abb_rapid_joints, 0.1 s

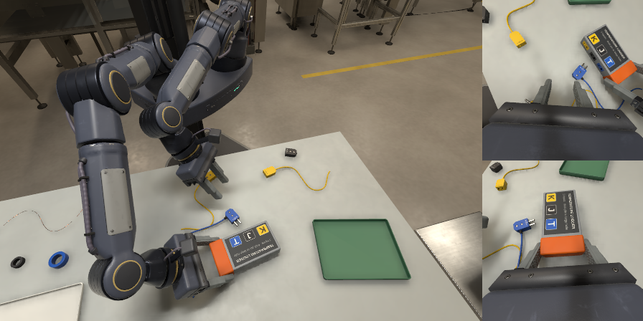R joints 41 58 -5 47 35 77 61, 566 -471 19, 33 64 -70, 88 -47 0, 79. L joints -61 96 13 21 125 -80 99, 455 -344 60, 51 14 -85, 40 -91 9, 44. Torso joints 476. Camera 705 -552 575, -40 47 -79, 78 63 -2
T_ROB_R: MoveAbsJ [41.1,58.4,-5.1,47.3,34.6,77.3,61.5], vmax, fine, tool0;
T_ROB_R: g_MoveTo 78.7;
T_ROB_L: MoveAbsJ [-60.7,96.1,12.9,20.9,124.9,-79.8,98.9], vmax, fine, tool0;
T_ROB_L: g_MoveTo 43.6;
Set_torso [476.0];

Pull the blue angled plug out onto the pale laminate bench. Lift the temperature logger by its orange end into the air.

T_ROB_R: MoveAbsJ [41.2,58.6,-5.1,46.9,34.6,77.7,61.5], vmax, fine, tool0;
T_ROB_R: g_MoveTo 68.7;
T_ROB_L: MoveAbsJ [-61.3,98.9,15.0,13.8,127.9,-88.1,105.5], vmax, fine, tool0;
